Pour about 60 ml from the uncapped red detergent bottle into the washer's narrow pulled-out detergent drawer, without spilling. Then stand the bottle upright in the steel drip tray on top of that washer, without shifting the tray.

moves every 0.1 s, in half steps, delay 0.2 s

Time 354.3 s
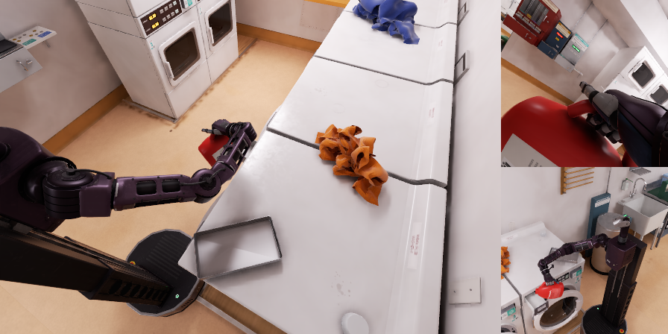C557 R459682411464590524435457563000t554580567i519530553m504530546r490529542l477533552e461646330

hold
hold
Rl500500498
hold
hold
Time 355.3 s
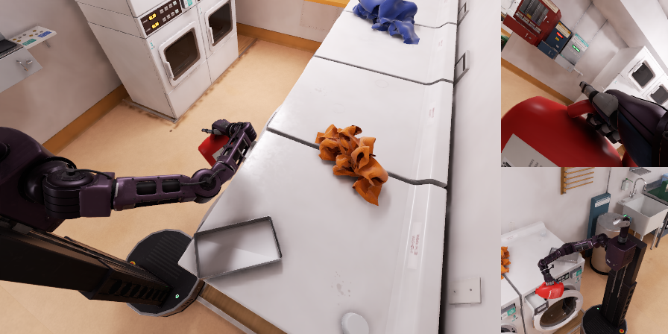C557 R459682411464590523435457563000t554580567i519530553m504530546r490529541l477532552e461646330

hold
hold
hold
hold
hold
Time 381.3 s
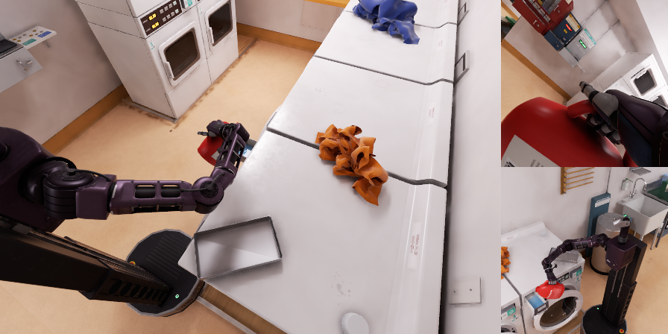C557 R457681410477592532429462559000t555580567i519531553m504530546r490529542l477529548e464643322

hold
hold
hold
hold
hold
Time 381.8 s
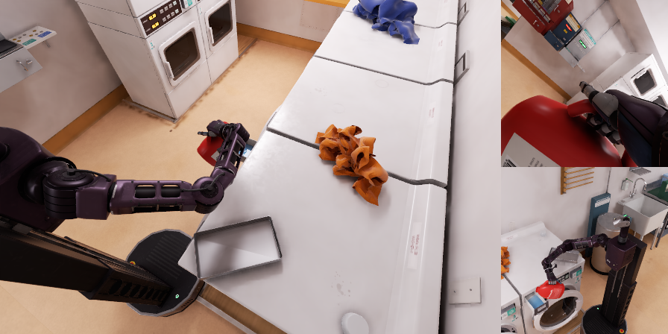C557 R457681410477592532429462559000t555580567i519531553m504530546r490529542l477529548e464643322

hold
hold
hold
hold
hold
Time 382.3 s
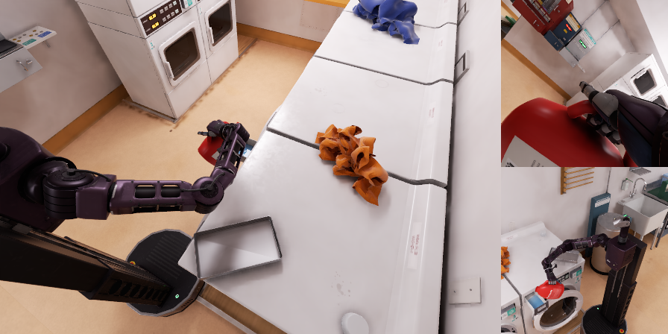C557 R457681410477592532429462559000t555580567i519531553m504530546r491529542l477529548e464643322

hold
hold
hold
hold
hold
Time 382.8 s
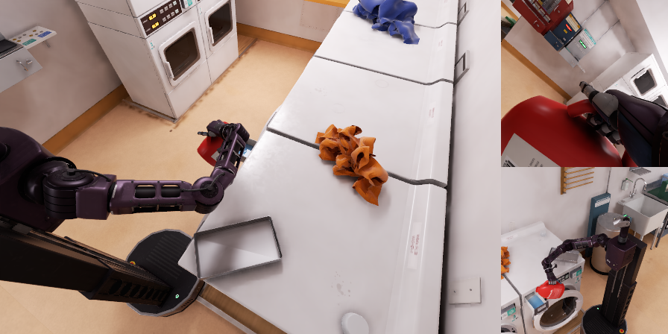C557 R457681410477592532429462559000t555580567i519531553m504530546r490529542l477529548e464643322

hold
hold
hold
hold
hold
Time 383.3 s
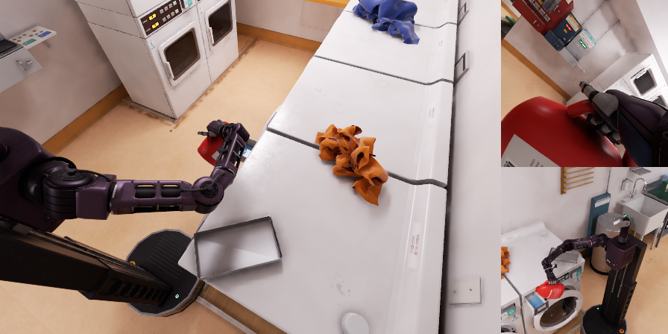C557 R457681410477592532429462559000t555580567i519531553m504530546r491529542l477529548e464643322

hold
hold
hold
hold
hold
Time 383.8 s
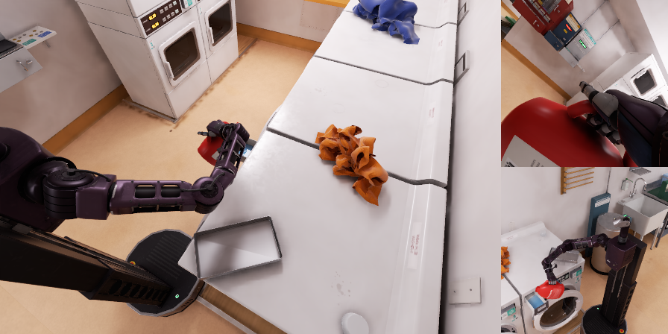C557 R457681410477592532429462559000t555580567i519531553m504530546r490529542l477529548e464643322

hold
hold
hold
hold
hold
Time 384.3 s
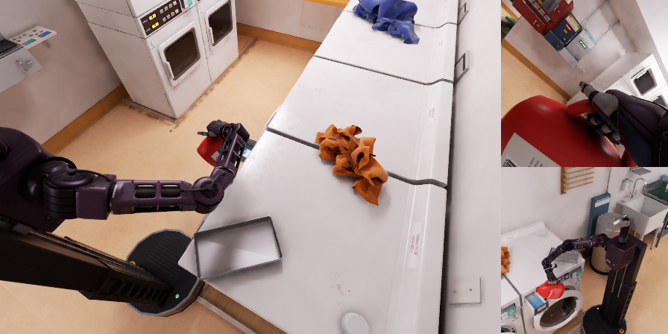C557 R457681410477592532429462559000t555580567i519531553m504530546r490529542l477529548e464643322

hold
hold
hold
hold
hold
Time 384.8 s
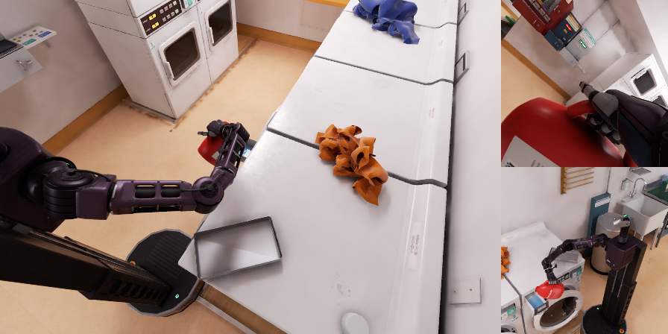C557 R457681410477592532429462559000t555580567i519531553m504530546r491529542l477529548e464643322

hold
hold
hold
hold
hold
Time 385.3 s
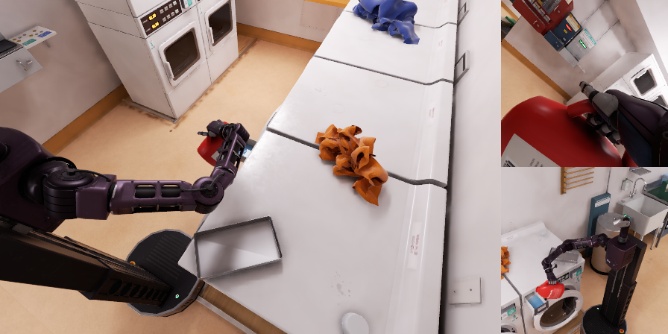C557 R457681410477592532429462559000t555580567i519531553m504530546r490529542l477529548e464643322

hold
hold
hold
hold
hold
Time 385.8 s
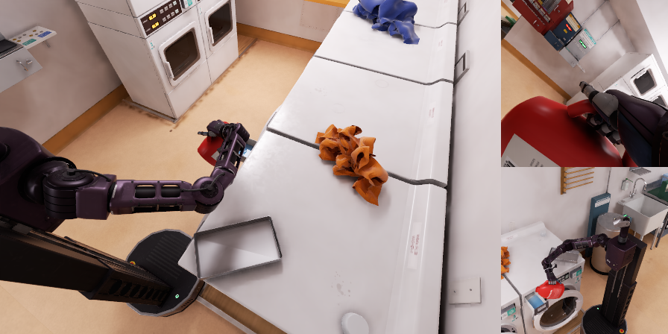C557 R457681410477592532429462559000t555580567i519531553m504530546r490529542l477529548e464643322

hold
hold
hold
hold
hold
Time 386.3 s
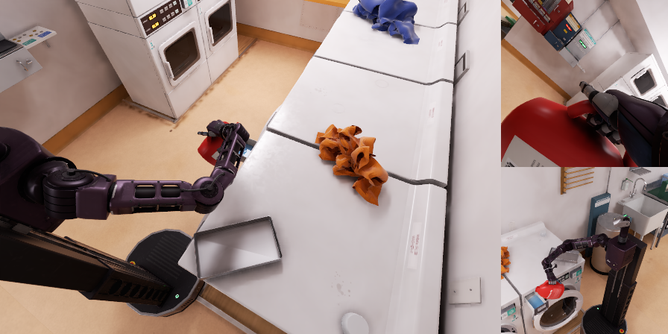C557 R457681410477592532429462559000t555580567i519531553m504530546r490529542l477529548e464643322

hold
hold
hold
hold
hold
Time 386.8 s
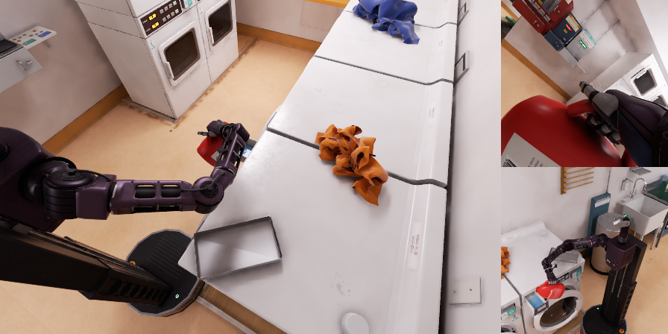C557 R457681410477592532429462559000t555580567i519531553m504530546r490529542l477529548e464643322

hold
hold
hold
hold
hold
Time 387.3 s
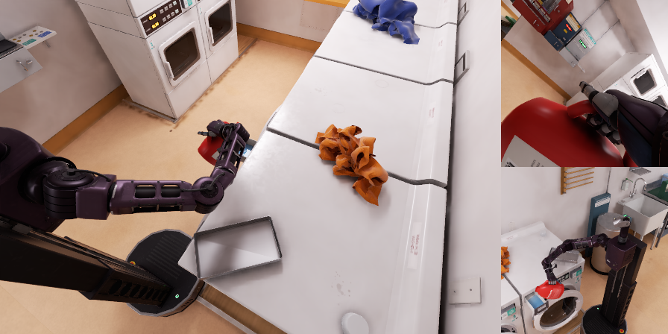C557 R457681410477592532429462559000t555580567i519531553m504530546r490529542l477529548e464643322

hold
hold
hold
hold
hold
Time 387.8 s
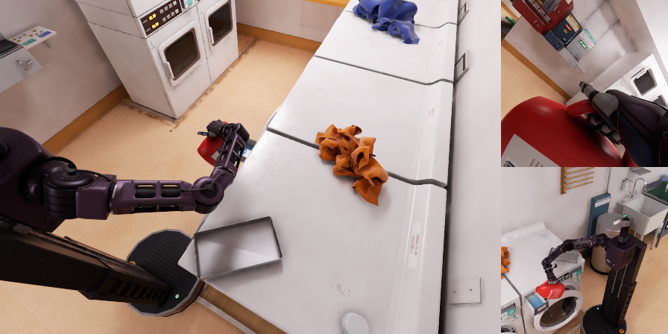C557 R457681410477592532429462559000t555580567i519531553m504530546r490529542l477529548e464643322

hold
hold
hold
hold
hold
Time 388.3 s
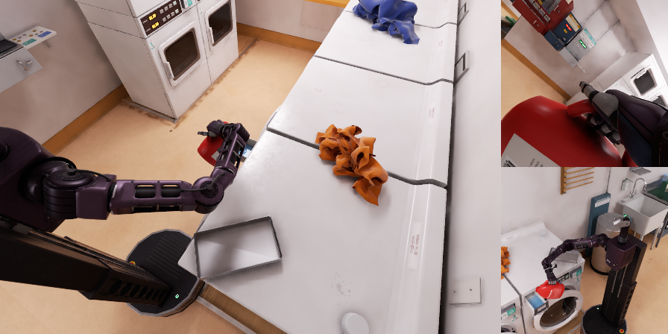C557 R457681410477592532429462559000t555580567i519531553m504530546r490529542l477529548e464643322

hold
hold
hold
hold
hold
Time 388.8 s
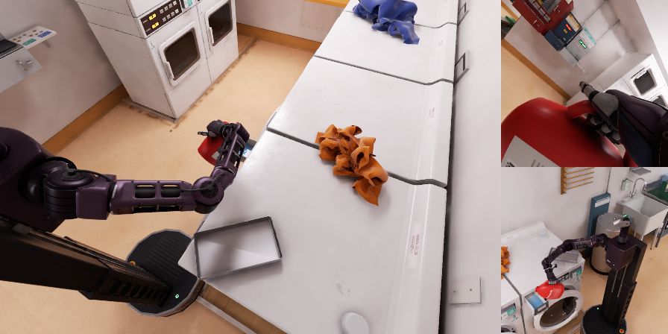C557 R457681410477592532429462559000t555580567i519531553m504530546r490529542l477529548e464643322

hold
hold
hold
hold
hold
